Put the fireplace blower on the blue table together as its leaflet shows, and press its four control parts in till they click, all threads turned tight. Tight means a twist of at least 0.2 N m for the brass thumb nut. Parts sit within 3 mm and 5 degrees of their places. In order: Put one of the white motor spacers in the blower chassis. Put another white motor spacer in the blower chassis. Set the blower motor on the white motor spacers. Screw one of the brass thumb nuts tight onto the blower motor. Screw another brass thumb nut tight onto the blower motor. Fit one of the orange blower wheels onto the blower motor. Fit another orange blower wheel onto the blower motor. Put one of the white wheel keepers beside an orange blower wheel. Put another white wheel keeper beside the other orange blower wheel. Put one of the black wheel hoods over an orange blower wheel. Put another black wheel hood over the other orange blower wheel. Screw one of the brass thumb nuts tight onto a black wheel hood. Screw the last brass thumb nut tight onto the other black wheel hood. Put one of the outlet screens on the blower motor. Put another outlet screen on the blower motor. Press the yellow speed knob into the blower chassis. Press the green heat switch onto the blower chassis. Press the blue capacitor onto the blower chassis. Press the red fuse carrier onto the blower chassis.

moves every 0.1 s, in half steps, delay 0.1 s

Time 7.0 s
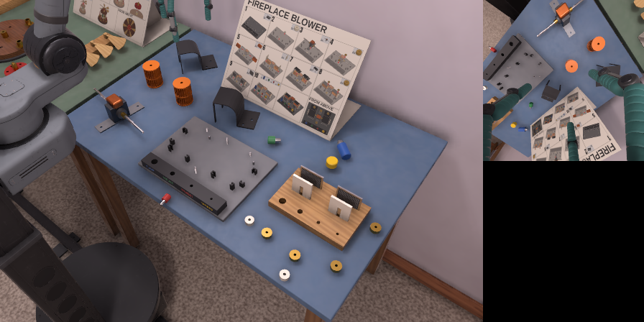C550 R451663510500600500422500562128e410575471

hold
R500504500
R500516500e500516500
R500532500e500534500
R500544500e500542500
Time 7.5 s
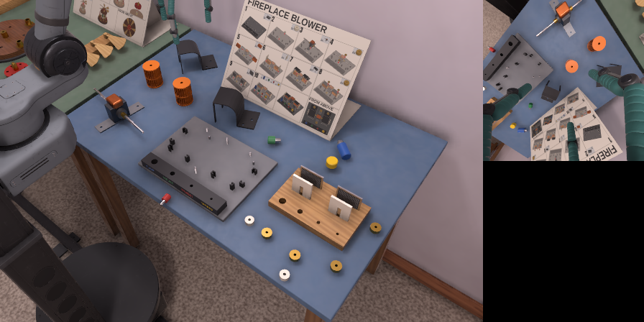C550 R451666509500600500422500562128e410576471

R502552501e501542503
R500546500e502540501
R500538500e500540500
R500538500e500540500
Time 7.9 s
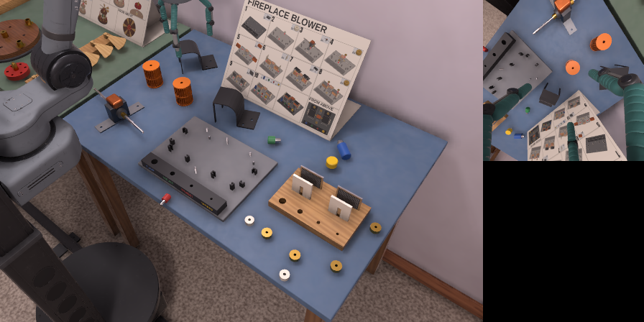C550 R451677510500600500422500562128e410585472

R500542500e500540500
R500540500e500540500
R500538500e498540499
R500534500e499540497
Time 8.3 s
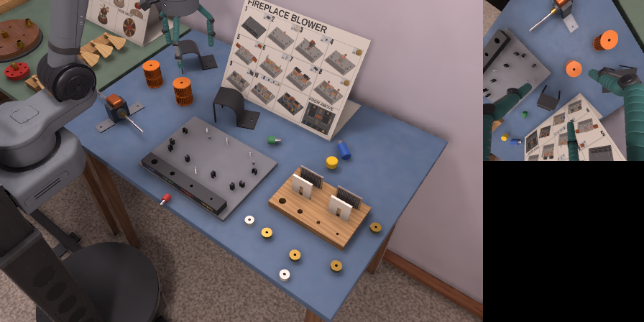C550 R451685510500600500422500562128e410594472

R500526500e497536497
Re499520497
hold
hold
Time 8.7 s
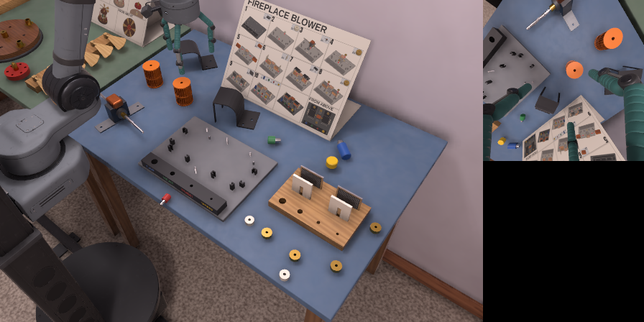C550 R451690510501600500422500562128e410601471

hold
hold
R508508477500502500460
R519514450500504500460
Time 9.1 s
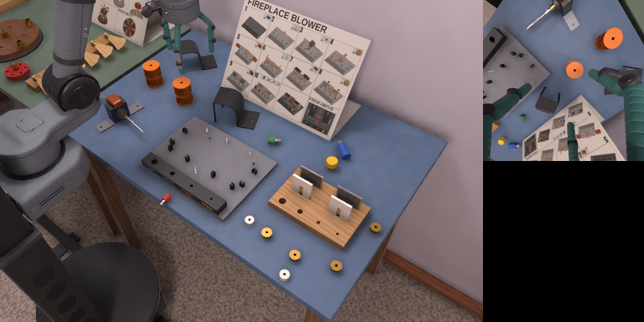C550 R451690509500600500422500562128e410601471

R531518422500514500460
R539524403500526500460
R541526393500536500460
R541526393500546500460
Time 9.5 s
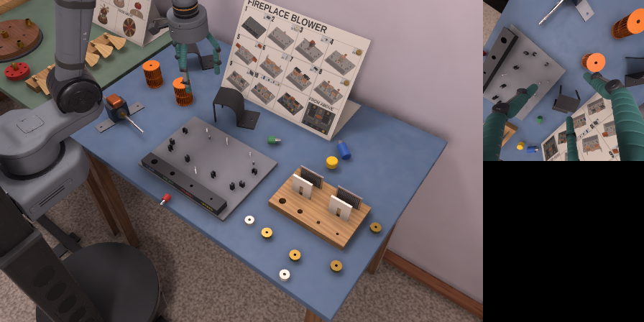C550 R459695491501600500431500573103e412599463

R541526393500554500460
R540526395499560502460
R541526393497566501460
R541528393498570499468
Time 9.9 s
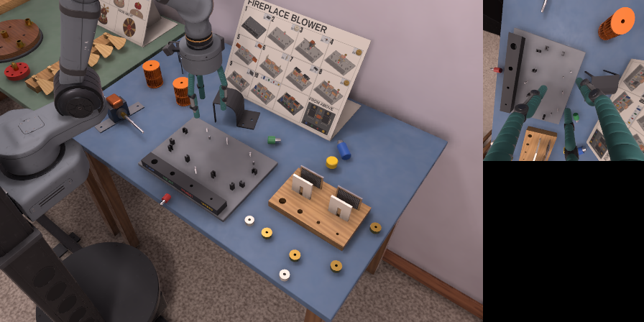C550 R468700468500600501468499595067e418599454

R540528395498574499500
R540526395498574499500
R543526394498570499500
R541528393498568499500
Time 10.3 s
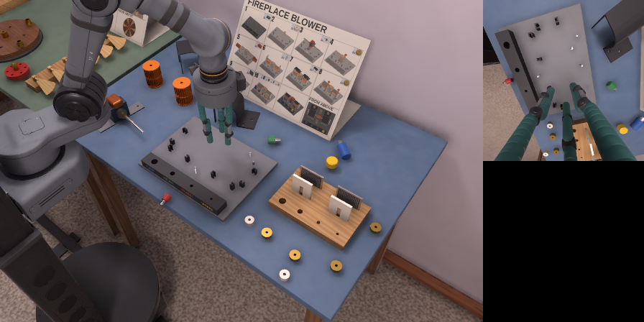C550 R477707444500600501524500597040e427601445

R541528393498564499500
R540528395498558499500
R539532397498550499500
R538536399499542497500
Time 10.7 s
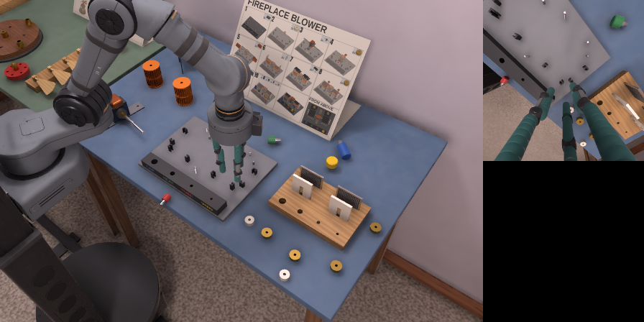C550 R485712424499600500562500578040e438606432

R538540405499530497500
R532544418498520499500
R522544448498510499500
R510538476
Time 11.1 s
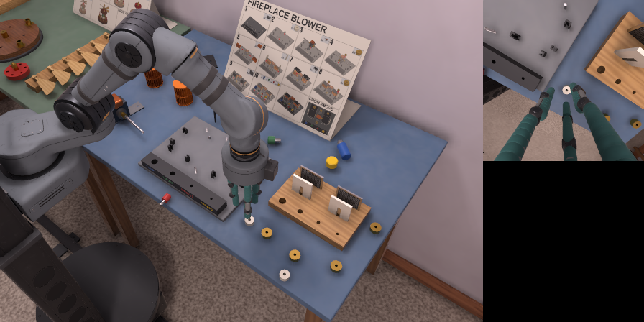C550 R493722401499600500581501559040e448614418

R502522494
hold
hold
hold
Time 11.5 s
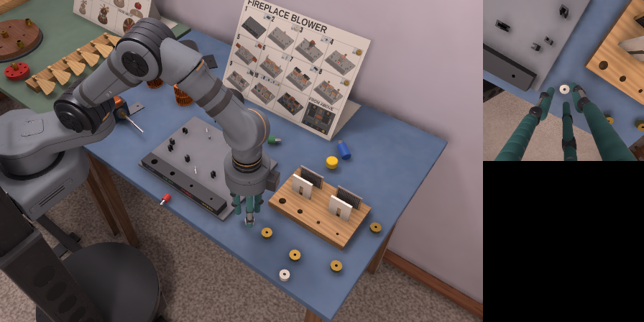C550 R494726400499600500580500559040e451618416

R502500501
hold
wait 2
R502514501
R504528502501500498500
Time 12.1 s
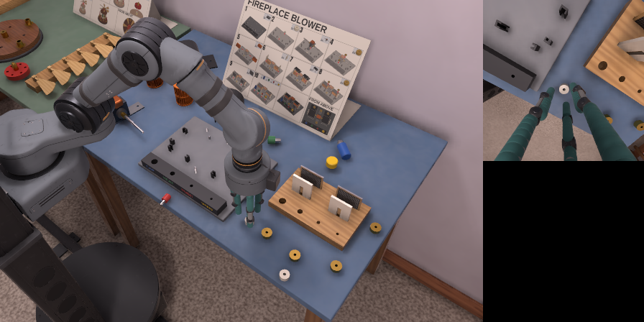C550 R494726400500600500580500560040e451618416

R504532502
R500528500500500500473
R499518502
R502508501
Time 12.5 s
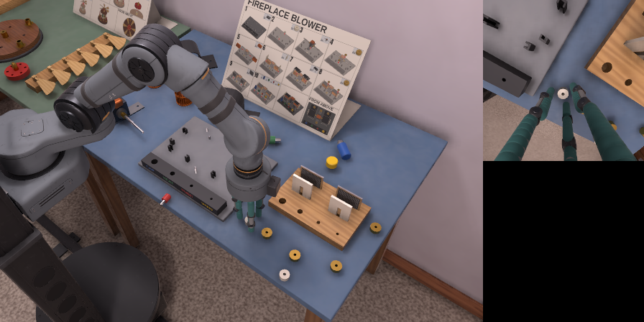C550 R495732400500600500580500559039e453621415

hold
R500500500
hold
hold
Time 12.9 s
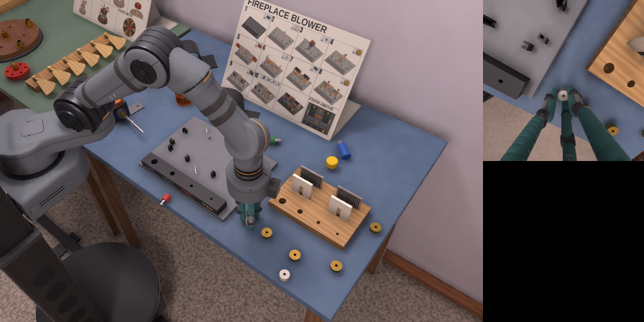C550 R495733400500600500580500559022e454621415

hold
hold
R499472502
R492444508
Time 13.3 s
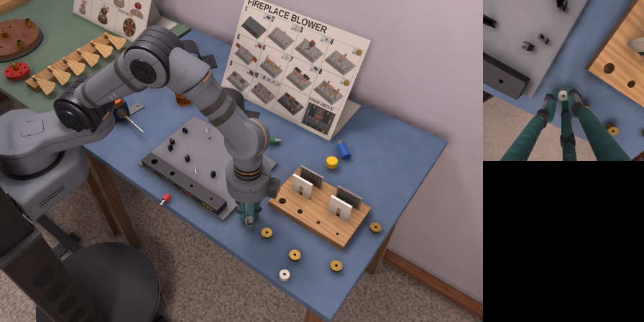C550 R495733400500600500580500559022e454621415

R469428532
R444430561
R427448580
R415472588
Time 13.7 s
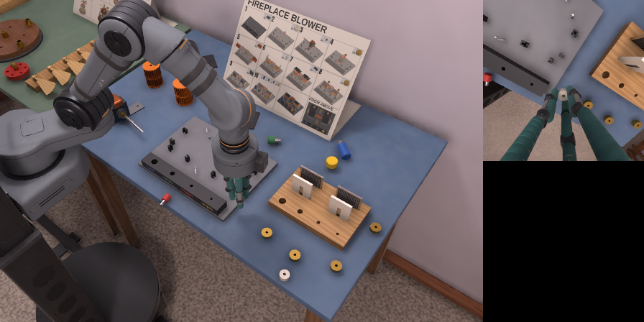C550 R486718409502600500580499560022e443611422

R412488591
R413496593
R415508592
R422520582
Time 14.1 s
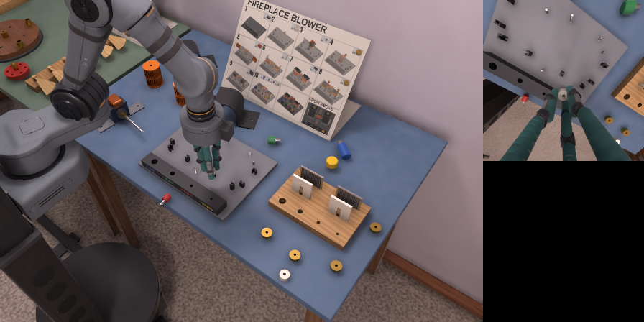C550 R467716430501600500580499560022e427602437

R447532554
R475536524
R492524508
hold
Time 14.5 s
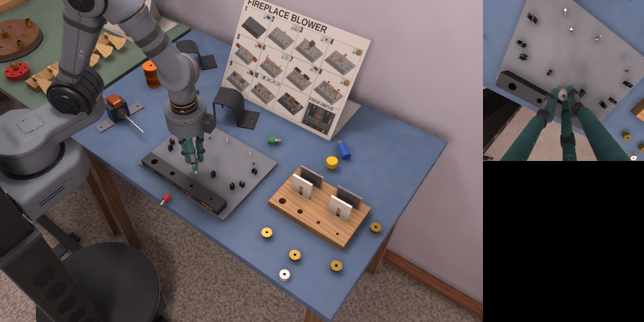C550 R457722439500600500580500559022e423602444

hold
hold
hold
hold
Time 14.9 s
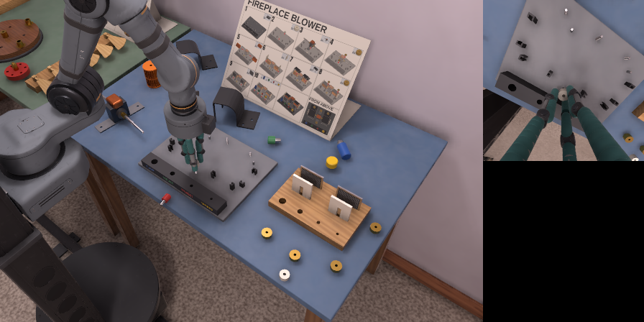C550 R457723440500600500580500559022e423602444

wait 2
R501500498
R501504498498500499500
R501508498
R500510500
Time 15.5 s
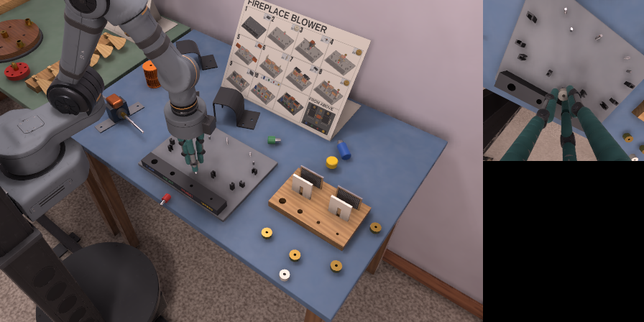C550 R458723439500600500580500560022e424602444

R500512500
R500512500
R500500500
hold
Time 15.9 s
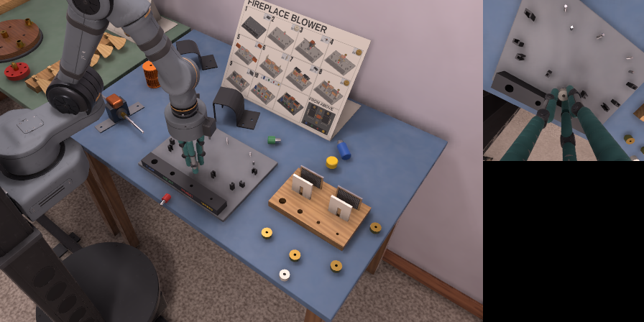C550 R458725439501600499580500560022e425603444

hold
hold
hold
hold
R500494500
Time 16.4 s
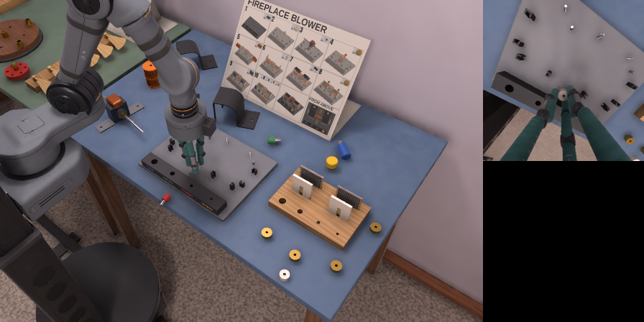C550 R458725439500600499580500560022e425603444

R500488500
R500490500
hold
hold
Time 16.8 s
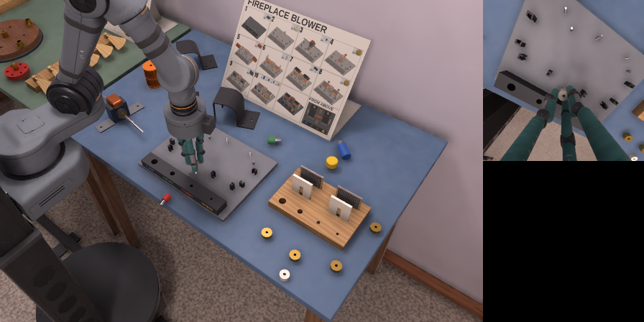C550 R457723439501600499580500560022e423602444

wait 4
R497500501502500501500
R497502501
R500506500
R500510500
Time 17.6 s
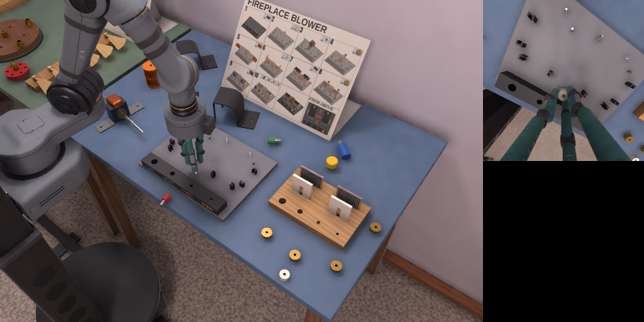C550 R457723439500600500580500559022e424602444

R500512500
R500512500
R500512500
R500512500
